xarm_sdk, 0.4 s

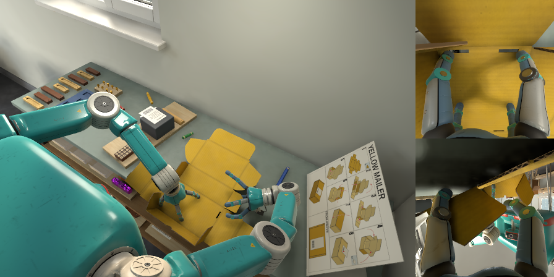R 445 -234 893, -50 82 -27, -65 -15 75, 126, tips 0 -75 122, 50 0 123, 0 97 107, -98 0 106. L 379 -66 821, 24 0 -97, 70 69 18, 126, tips 0 73 123, 73 0 123, 0 -72 123, -73 0 123. Base. Camera -2 -419 1699, 59 37 -72, 56 -83 3
right.set_servo_cartesian([445.2, -234.4, 893.0, 109.9, 37.2, -136.1])
right.set_gripper_position(850)
right.move_thumb(0.0, -75.0, 121.8)
right.move_index(50.0, 0.0, 123.4)
right.move_middle(0.0, 97.2, 107.1)
right.move_ring(-98.2, 0.0, 106.3)
left.set_servo_cartesian([379.0, -66.4, 821.2, 169.7, 9.7, 132.6])
left.set_gripper_position(850)
left.move_thumb(0.0, 73.1, 122.7)
left.move_index(72.7, 0.0, 123.3)
left.move_middle(0.0, -71.7, 123.4)
left.move_ring(-73.0, 0.0, 122.8)
base.move(0.0, 0.0, 0.0)

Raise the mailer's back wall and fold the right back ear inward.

right.set_servo_cartesian([428.4, -236.3, 868.5, 128.2, 44.7, -120.2])
right.move_thumb(0.0, -73.9, 122.3)
right.move_index(49.7, 0.0, 123.4)
right.move_middle(0.0, 98.3, 105.7)
right.move_ring(-99.3, 0.0, 105.2)
left.set_servo_cartesian([385.5, -65.2, 804.1, 179.2, 0.7, 133.9])
left.set_gripper_position(785)
left.move_thumb(0.0, 72.5, 123.0)
left.move_index(62.5, 0.0, 126.7)
left.move_middle(0.0, -68.7, 125.5)
left.move_ring(-72.4, 0.0, 123.6)
base.move(-0.1, 0.0, 0.0)
